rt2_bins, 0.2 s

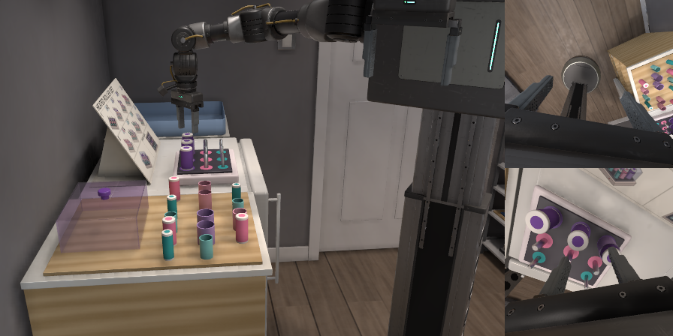R 25 -812 154, 0 -1 -100, -21 -98 1, 62. L 457 -6 480, 0 0 -100, 0 -100 0, 110. Base. Camera 1235 196 622, -79 -49 -37, -53 85 0

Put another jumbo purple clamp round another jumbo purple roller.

0 156 155 127 128 128 128 112 128 128 128 128 128 128 0 128 128 128
